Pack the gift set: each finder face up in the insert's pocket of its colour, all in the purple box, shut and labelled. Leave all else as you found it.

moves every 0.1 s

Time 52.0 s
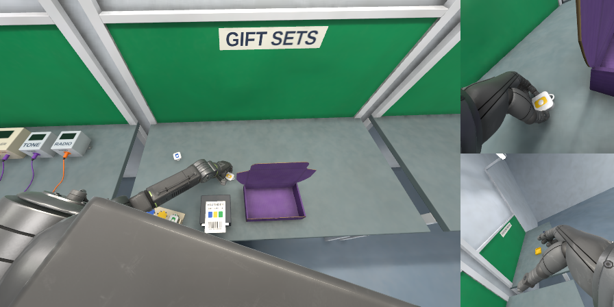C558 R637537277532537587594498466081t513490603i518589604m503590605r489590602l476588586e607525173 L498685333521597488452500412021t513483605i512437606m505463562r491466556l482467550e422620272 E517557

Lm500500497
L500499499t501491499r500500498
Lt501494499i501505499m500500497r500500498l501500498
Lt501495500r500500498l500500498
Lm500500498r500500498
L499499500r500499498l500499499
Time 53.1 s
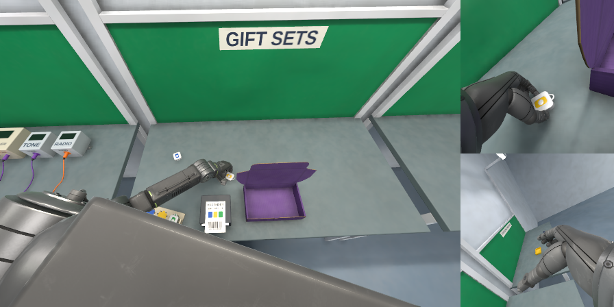C558 R637537277532537587594498466081t513490603i518589604m503590605r489590602l476588586e607525173 L498685333521597488452499412020t513483604i513437606m505463557r492465551l482466546e422620272 E517557

L497469497500493500500
L492458494500485500500
L482453487500474500500
L469454479500466500500
L455460469501460500500i501507499e489503436
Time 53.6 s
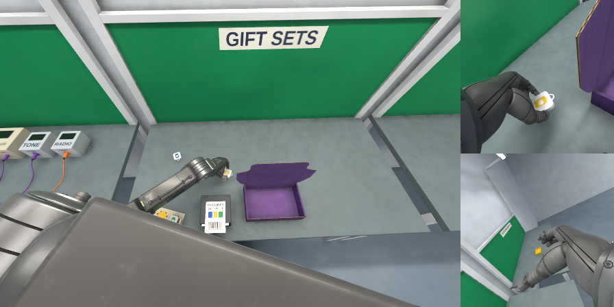C558 R636537277532537587594498466081t513490603i518589604m503590605r489590602l476588586e607525173 L494670329523597493473499404020t513483604i512437606m505463557r492465551l482466546e419621262 E517557

L443466462501458500500t501494499e488497428
L435474456501459500500t501493499i501508499m500500499r500500499l500500499
L431480453500461500500t501492499i501509499r500500498l500499499
L429486452500462501500m500499498l500499499
L428492451500463501500l500499499
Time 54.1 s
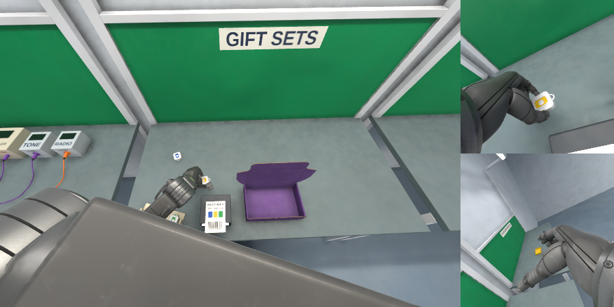C558 R637537277532537587594498466081t513490603i518589604m503590605r489590602l476588586e607525174 L469659314524597507528500404020t513483605i513438606m505463556r492465549l482466545e414617232 E517557

L428498451500463501500i500508498r500499499e500466426
L429503451500463501500e506464431
L431510452499461501500e516466438
L434517454499459501500e519472450
L442525459499458501500e514482469
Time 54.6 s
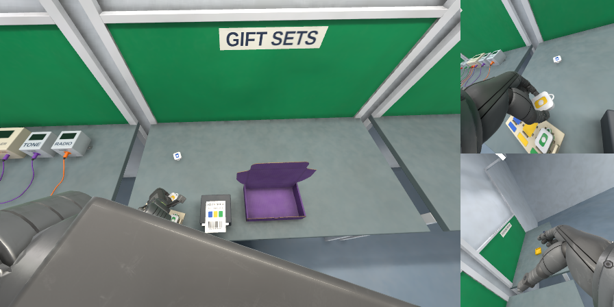C558 R637537277532537587594498466081t513490603i518589604m503590605r489590602l476588586e607525174 L441660295518597517572499431021t513483605i512438605m505462555r492464548l482465544e416603205 E517557

L452533466500459501500e515495485
L467540477500464501500e521509496
L480543486500471501500e528519503
L491538493499481501500e524519506
L496528497
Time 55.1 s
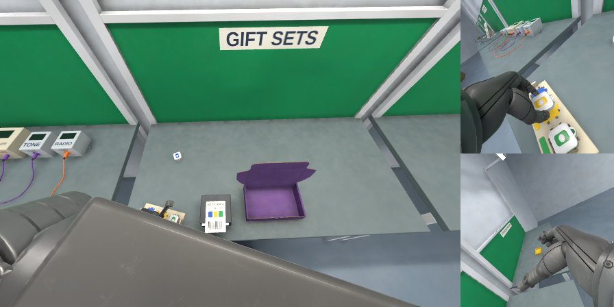C558 R637537277532537587594498466081t513490603i518589604m503590605r489590602l476588586e607525174 L427674286507597524596500471021t513483605i512438605m505462555r492464548l482465544e424605202 E517557

L499516499
L499508500t499493499i501506499
Lt499495499i501504499r500500501
Lm500501501r500501501l501501501
Lm500501502r500501502
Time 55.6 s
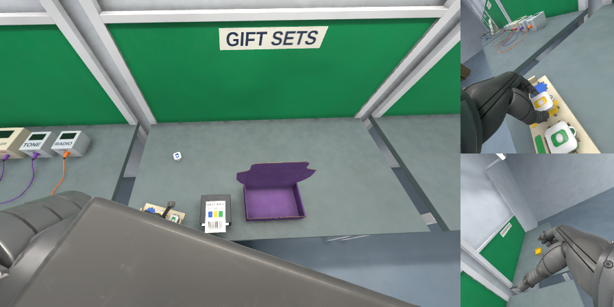C558 R637537277532537587594498466081t513490603i518589604m503590605r489590602l476588586e607525174 L427679286506597523597500474021t512483604i512437605m505463555r492465549l482465544e426607203 E517557

Li501505500
hold
hold
L500500501
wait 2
L500503501500499500500
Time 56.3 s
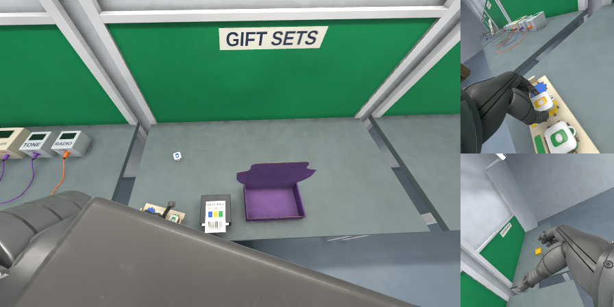C558 R637537277532537587594498466081t513490603i518589604m503590605r489590602l476588586e607525174 L427679286506597523597500474020t512483604i513437606m505463557r492465550l482466545e426607203 E517557

L501505501501498500500
L501509501501497500500e502504504
L501511500t501495499l500500501e498504506
L500510500e493503508
L499509500e491502507
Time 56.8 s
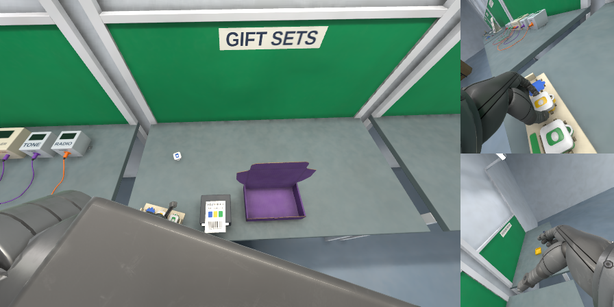C558 R637537277532537587594498466081t513490603i518589604m503590605r489590602l476588586e607525174 L428682286505597524597500477020t512483604i513437606m505463557r492465551l482466546e426609205 E517557

L499506500e493501506
hold
L500502500
hold
hold
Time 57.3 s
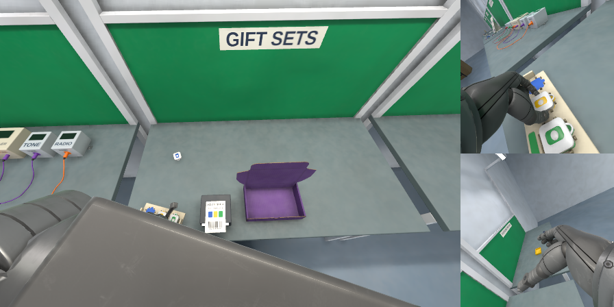C558 R637537277532537587594498466081t513490603i518589604m503590605r489590602l476588586e607525174 L428684286505597524597500477020t512483604i513437606m505463557r492465551l482466546e424609206 E517557

hold
Lt501497500i500503500
Lt500501500i500501500
Li500499500
Lt500502500i500498500
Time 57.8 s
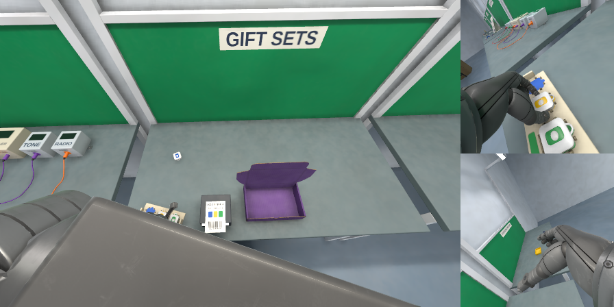C558 R637537277532537587594498466081t513490603i518589604m503590605r489590602l476588586e607525174 L428684286505597524597500477022t513484604i513436606m505463557r492465551l482466546e424609206 E517557

Lt500502500i500497500
hold
Lm500500502r500500502l500500501
Lt500501500m500500504r500501502
Lt500501500m500500504r500501503l500500501
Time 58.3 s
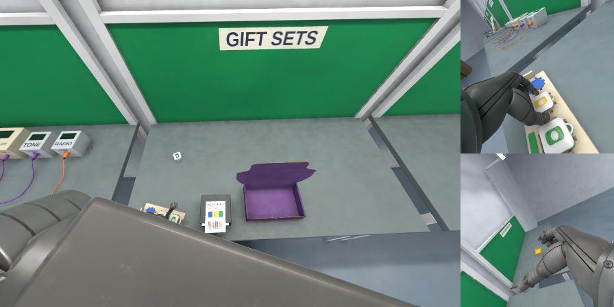C558 R637537277532537587594498466081t513490603i518589604m503590605r489590602l476588586e607525174 L428684286505597524597500477025t512486604i513434606m505463559r492466552l482466547e424609206 E517557

Li500501499m500500503l500500501
L499498501m500500502r500500502l500500501
L499494501r500500502l500500501
L499484502l500500501
L499471503499502500500l500500501
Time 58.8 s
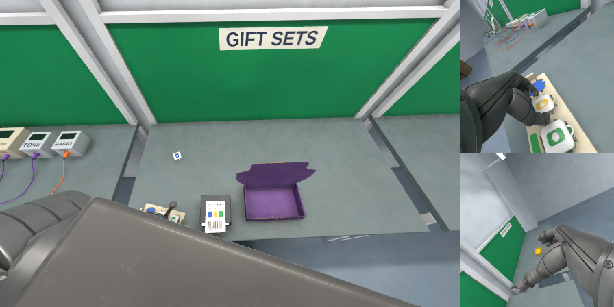C558 R637537277532537587594498466081t513490603i518589604m503590605r489590602l476588586e607525174 L428682286505597524597500477025t512487604i513435605m505463562r492466555l482466548e424608206 E517557

L500466511498510500500l501501502
L500472523496522501500e477494508
L501481535494533503500e465497522
L501488543494540504500
L501491545494542504500
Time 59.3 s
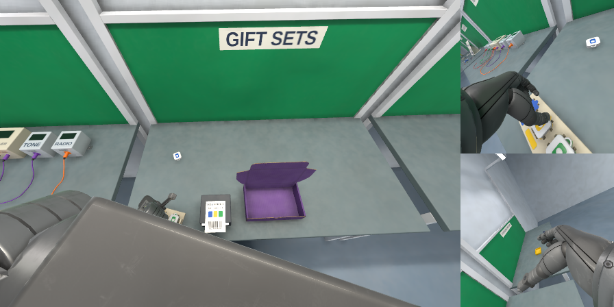C558 R637537277532537587594498466081t513490603i518589604m503590605r489590602l476588586e607525174 L428671297509598515583501444025t512487604i513435605m505463562r492466556l482467550e414606211 E517557

L501492545494542504500
L502493545495542505500e447483556
L502494544496542506500e449478560
L502495544497542507500
L503496543497542507500
